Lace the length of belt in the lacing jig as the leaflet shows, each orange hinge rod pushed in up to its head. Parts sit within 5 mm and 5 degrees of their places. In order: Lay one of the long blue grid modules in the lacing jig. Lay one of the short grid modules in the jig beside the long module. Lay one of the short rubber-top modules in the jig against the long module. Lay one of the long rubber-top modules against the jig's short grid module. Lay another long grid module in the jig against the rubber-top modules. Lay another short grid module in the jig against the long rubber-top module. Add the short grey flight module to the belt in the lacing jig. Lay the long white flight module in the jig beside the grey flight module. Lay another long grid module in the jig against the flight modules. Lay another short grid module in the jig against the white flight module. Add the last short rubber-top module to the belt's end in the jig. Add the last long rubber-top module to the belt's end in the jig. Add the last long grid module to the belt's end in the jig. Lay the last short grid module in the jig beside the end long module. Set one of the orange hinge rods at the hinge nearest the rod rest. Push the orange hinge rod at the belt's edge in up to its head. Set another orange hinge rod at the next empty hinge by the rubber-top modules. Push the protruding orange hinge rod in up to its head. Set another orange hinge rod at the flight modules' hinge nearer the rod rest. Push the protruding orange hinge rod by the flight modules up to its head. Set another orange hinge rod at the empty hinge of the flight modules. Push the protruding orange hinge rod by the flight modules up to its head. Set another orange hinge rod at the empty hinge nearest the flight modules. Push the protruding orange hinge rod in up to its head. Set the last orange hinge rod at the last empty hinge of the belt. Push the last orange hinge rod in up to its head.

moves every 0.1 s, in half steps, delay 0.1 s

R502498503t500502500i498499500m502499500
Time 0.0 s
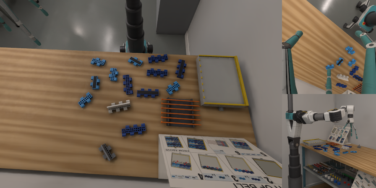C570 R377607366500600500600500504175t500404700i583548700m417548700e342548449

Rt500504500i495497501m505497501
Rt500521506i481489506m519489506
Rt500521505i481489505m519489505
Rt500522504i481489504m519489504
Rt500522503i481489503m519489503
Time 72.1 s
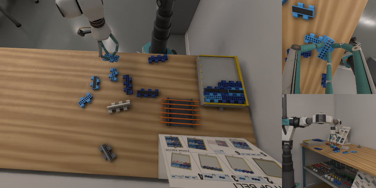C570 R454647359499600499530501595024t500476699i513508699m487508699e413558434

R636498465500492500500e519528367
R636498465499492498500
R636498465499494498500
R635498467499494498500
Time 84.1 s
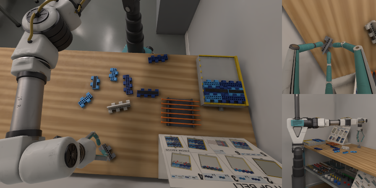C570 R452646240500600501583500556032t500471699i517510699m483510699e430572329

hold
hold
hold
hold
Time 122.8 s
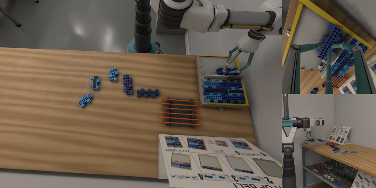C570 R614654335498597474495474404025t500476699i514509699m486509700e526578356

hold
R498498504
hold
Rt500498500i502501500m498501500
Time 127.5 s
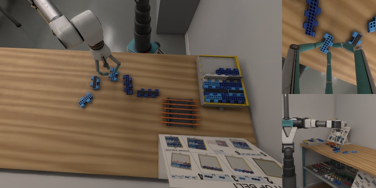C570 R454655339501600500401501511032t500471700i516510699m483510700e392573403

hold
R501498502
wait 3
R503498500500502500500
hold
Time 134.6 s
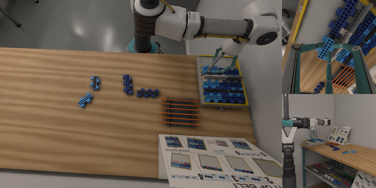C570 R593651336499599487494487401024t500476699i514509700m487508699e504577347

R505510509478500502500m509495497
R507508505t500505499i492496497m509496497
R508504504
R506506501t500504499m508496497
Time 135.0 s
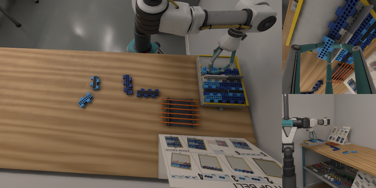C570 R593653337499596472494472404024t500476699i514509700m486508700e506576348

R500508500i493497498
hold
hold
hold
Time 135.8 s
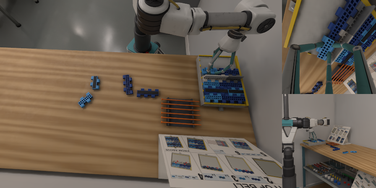C570 R594655336498596472494472404029t500474699i516510700m485509700e507576348

hold
Ri501500500m499500500
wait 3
R500472503
R493446503
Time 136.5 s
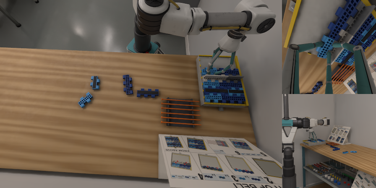C570 R594655336498596472494472404032t500471699i517510700m483509700e507577348

R463432502502510499500
R426438497503520500500e435472486
R388460492504530499500
R369478490507534499500
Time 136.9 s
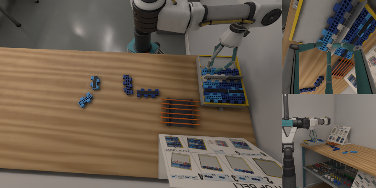C570 R591647336498596472492472404032t500471699i517510700m483509700e502573347

R360494492507536499500
R359496490507538499500
R359496490507538499500
R359496493509538498500
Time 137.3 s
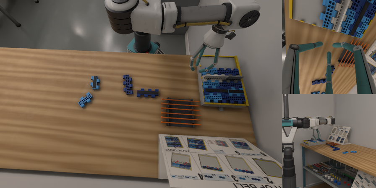C570 R565643334493597477470476408032t500471699i517510700m483509700e481572344

R359498493509538498500
R357498491506538498500
R359496490506538498500
R357496491506538498500
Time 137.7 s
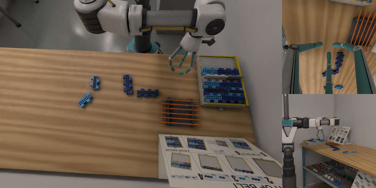C570 R540644333491598483449481416032t500471699i517510700m483509700e458573347

R357496491507538497500
R357498491506536495500
R357498491506536495500
R357496491505538496500
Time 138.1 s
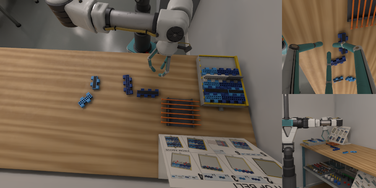C570 R516644331490599489431485429032t500471699i517510700m483509700e435573356

R357496491505538496500e390508580
R357496491503538495500e395512589
R357498491503536495500e404514592
R356498492503538495500e413510593
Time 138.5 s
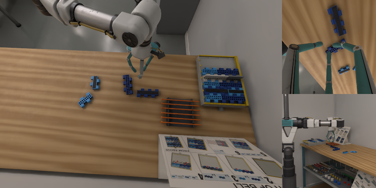C570 R494643330491599494418489443032t500471699i517510700m483509700e416574370

R356498492503538495500
R357496491502538493500
R356500492502536493500
R356498492502536493500e449510587
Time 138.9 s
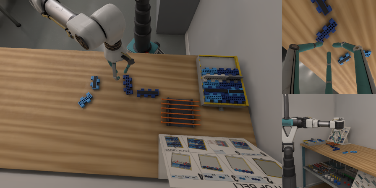C570 R469643328494600498407494463032t500471699i517510700m483509700e401575387

R356498492501536494500e458512579
R361504493501536494500e467514570
R380526494501532494500e475510556
R404552495500526497500e483514542
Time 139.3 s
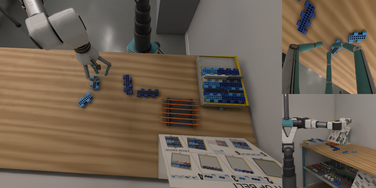C570 R442644326499600500401499486032t500471699i517510700m483509700e393577402

R439568497499516498500e492518522
R470568498500508500500e498524510
R491548502
hold
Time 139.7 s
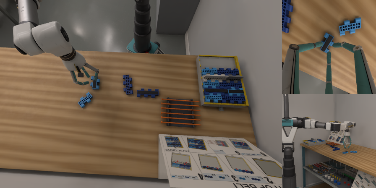C570 R429652326501600500400501498032t500471699i517510700m483509700e391579408

hold
hold
hold
hold
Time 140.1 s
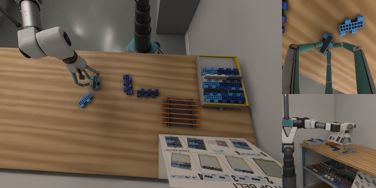C570 R428657326501600500400501499032t500471699i517510700m483509700e391580408

hold
R503498500
R504498499
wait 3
R503518500
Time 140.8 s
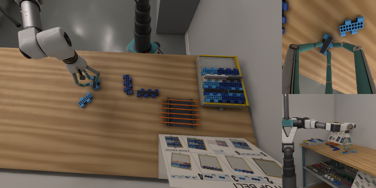C570 R429657326501600500400501499032t500471699i517510700m483509700e391580407

R503538500
R503548500
R501542502
R502526503
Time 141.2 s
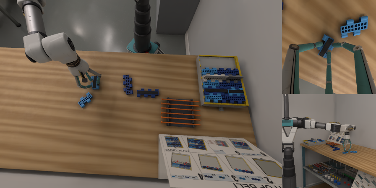C570 R429663325501600500400501499032t500471699i517510700m483509700e391581407

Re502516496
hold
R501498502
hold
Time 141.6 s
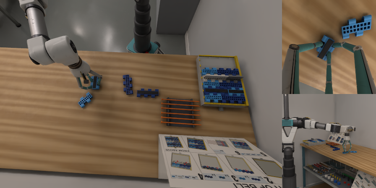C570 R429666325501600500400501499032t500471699i517510700m483509700e391583407

Rt500502500i497498500m503499500
Rt500505500i495497500m505497500
R501498502i495497500
Rt500505500i499500499m501500499
Rt500504499i493496497m507497497
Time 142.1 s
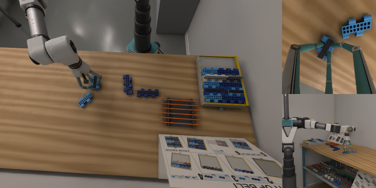C570 R429666325501600500400501499027t500474699i515508700m485508700e391583407

Rt500508498i487493495m513493495
R501494502t500511496i482489493m518489493
R501472502m517490494
R504446502500502500500i483491494
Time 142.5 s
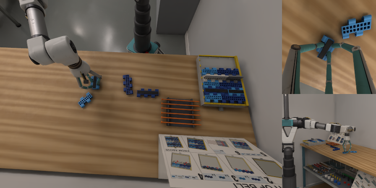C570 R429666325501600500400501499024t500476699i513507699m487507699e391583407

R514412504500504500500
R529392505498508501500e503474488
R559390509500516500500e508478475
R588408514500524500500e516486462
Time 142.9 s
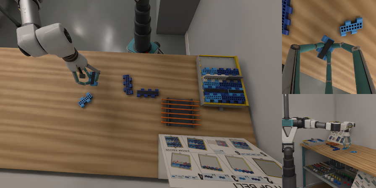C570 R431652326501600500400501502023t500476698i513507699m487507699e391579407

R613438517500530500500e521490450
R630466519500534500500e528498439
R639484520500538500500e537496427
R640494521502538499500e543498422
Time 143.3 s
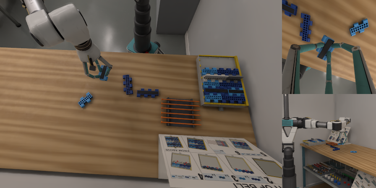C570 R450642328501600499402501520023t500476698i513507699m487507699e394577400

R640496521502538499500e547496421
R640498521502538499500e553498416
R638498523500540500500e559498417
R640496521500540500500e571492413
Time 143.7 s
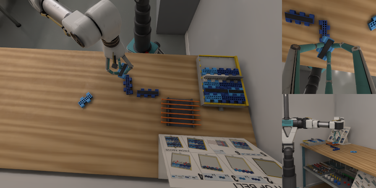C570 R474641331500600500409500541023t500476698i513507699m487507699e401576387

R640500524500538500500e575492414
R640498524502538499500i483492494m517492494
R638496523500538497500
R637496524499540498500
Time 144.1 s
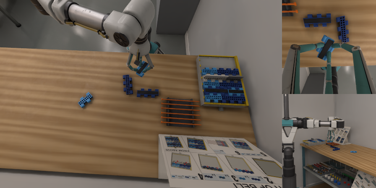C570 R495642334500600500419500559023t500476698i513508699m487507699e415575371

R638498523499540498500
R638498523499538498500
R638498523500538497500
R637496524500538497500
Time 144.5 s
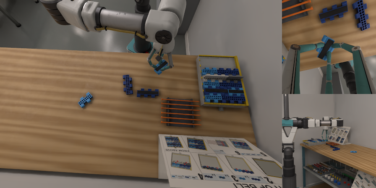C570 R520642337500600499435501576023t500476698i513508699m487508699e433574357

R637496524500538500500e622492451
R637496524500538500500
R638496523500538500500
R636496522499540498500
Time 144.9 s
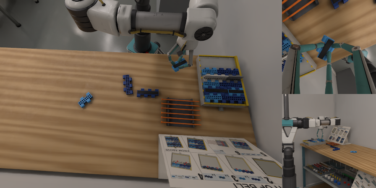C570 R546641341500600500456500590023t500476698i513508699m487508699e455572348

R636498522499540498500
R636498522499538498500
R637498524499536498500
R637496524499536498500e630494509
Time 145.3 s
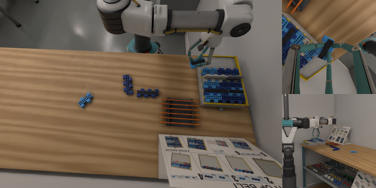C570 R570642344500600500478500598023t500476698i513508699m487508699e479572344

R637496524499536498500e632492518
R638496523499534498500
R637496524499528498500
R636500522499522498500
